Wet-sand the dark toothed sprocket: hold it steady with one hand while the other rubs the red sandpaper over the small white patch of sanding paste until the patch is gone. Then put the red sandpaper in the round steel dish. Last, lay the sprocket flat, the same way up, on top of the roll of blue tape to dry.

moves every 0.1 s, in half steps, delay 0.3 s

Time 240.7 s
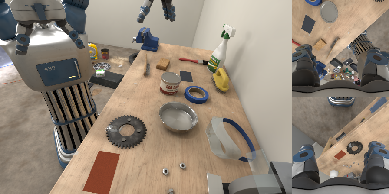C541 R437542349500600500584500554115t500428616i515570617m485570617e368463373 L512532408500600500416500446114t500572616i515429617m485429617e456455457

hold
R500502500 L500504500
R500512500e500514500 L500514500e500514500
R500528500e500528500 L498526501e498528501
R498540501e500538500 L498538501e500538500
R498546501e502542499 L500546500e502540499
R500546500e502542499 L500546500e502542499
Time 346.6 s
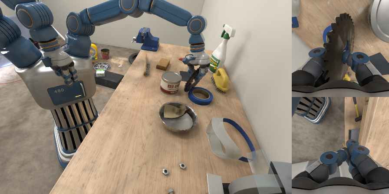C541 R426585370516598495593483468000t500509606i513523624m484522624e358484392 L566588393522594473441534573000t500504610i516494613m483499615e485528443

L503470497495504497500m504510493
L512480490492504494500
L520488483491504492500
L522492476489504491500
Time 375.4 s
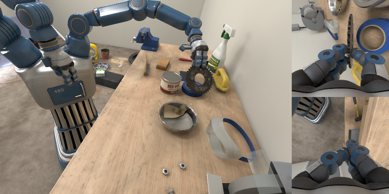C541 R426585370516598495593483468000t500509607i514522624m484521624e358484392 L569576403510551414494586550002t500532614i514506611m484508610e492537475

hold
L498502510i501512488m501505496
L496506517
L497508521
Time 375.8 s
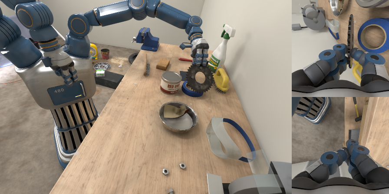C541 R426585370516598495593483468000t500509607i514522624m484521624e358484392 L569575403510550414494586550002t500532614i514506611m484508610e492536476

L498508520
L497510515m500508493
L496510514
L497512515
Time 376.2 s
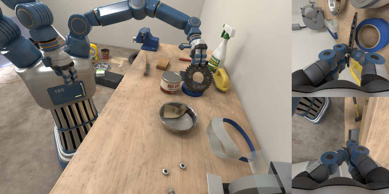C541 R426585370516598495593483468000t500509607i514522624m484521624e358484392 L569577407510550414494586550002t500532614i515507611m485506612e491536478

Ri499502500 L497512515
L497514515
L496516517
L496518517i500509491
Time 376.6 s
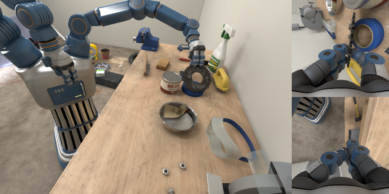C541 R426585370516598495593483468000t500509607i514522624m484521624e358484392 L569580410510550414494586550001t500531614i515508610m485506611e491537480

L496518514
L498520513
L498522513i500508492
L499520511503500500500
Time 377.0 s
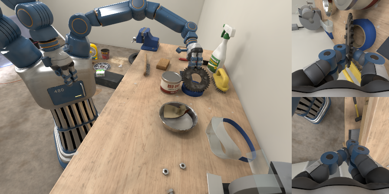C541 R426585370517598495593483468000t500509607i514522624m484521624e358484392 L568584413510550414494587550001t500531614i515509609m485507611e491538483

L498516510
L498508504i500507493
L500502503
hold
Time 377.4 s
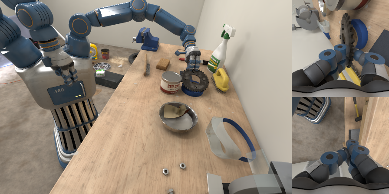C541 R426585370516598495593483468000t500509607i514522624m484521624e358484392 L568589415510551414494586550000t500532614i515509609m485508610e491540484

hold
L498502504i500506494
L497508505
L500512503499500498500
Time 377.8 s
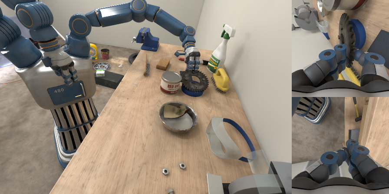C541 R426585370516598495593483468000t500509607i514522624m484522624e358484392 L568590416510551415494586551000t500532614i515510608m485508610e491541485

L499510498t500488495
Ri499502500 L499508493498500501500i500506495
L498504488
L500504487i500505495
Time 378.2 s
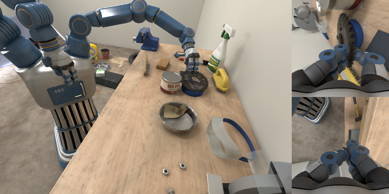C541 R426585370517598495593483468000t500509607i514522624m484522624e358484392 L568592416510551414494586550000t500532614i515510608m485508610e491542485

L501502489
L501502489
L498502488t500487495i500503498m500505496
L499502493
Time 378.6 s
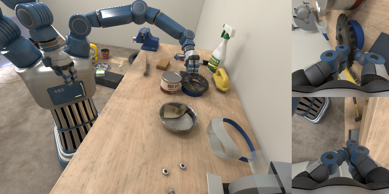C541 R426585370517598495593483468000t500509607i514522624m484522624e358484392 L568594414510550414494587550000t500532615i515511608m485509609e492544484

hold
hold
hold
Lt500501500i500493506m500494505
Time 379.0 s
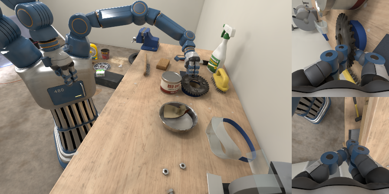C541 R426585370517598495593483468000t500509607i514522624m484522624e358484392 L568595412510550414494587550000t500532615i515511608m485509609e493544483

Lt500501500i500493505m500493505
Lt500499500
Lt500498500i500493505m500493505
Li500493505m500493505
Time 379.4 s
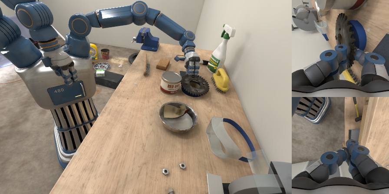C541 R426585370517598495593483468000t500509607i514522624m484522624e358484392 L568595412510550414494587550000t500532615i515510609m485509609e493545483

Lm500493504
Lt500498499i500493504m500493504
Li500493504m500492504
Li500493504
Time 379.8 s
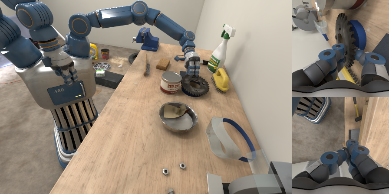C541 R426585370517598495593483468000t500509607i514522624m484522624e358484392 L568595412510550414494587550008t500534615i515504613m485503614e493544483

Ri499502500 Li500492504m500492504
Li500492503m500492503
Li500492503m500492503
L498500501i500492503m500492503
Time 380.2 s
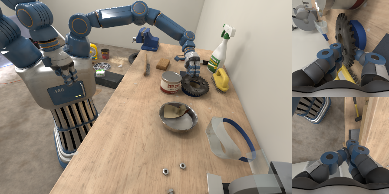C541 R426585370517598495593483468000t500509607i514522624m484522624e358484392 L568595412510550414494587550014t500534615i515497617m485498617e493544483

L498504501506500500500i500492503m500492503
L498510501511500501500i500492503m500492503
L498512501514500501500i500492503m500492503
L498514504514500501500i500492503m500492503
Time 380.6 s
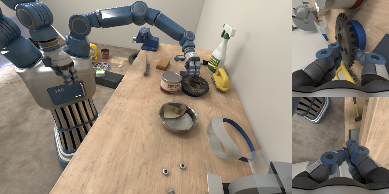C541 R426585370517598495593483468000t500509607i514522624m484522624e358484392 L568595412510550414494587550018t500534615i515493619m485493619e493545483

L498514504514500501500i500492503m500492503
L498516504514500501500i500492502m500492502
L498516501511500501500i500492502m500492502
L498518501510500502500i500492502m500492502
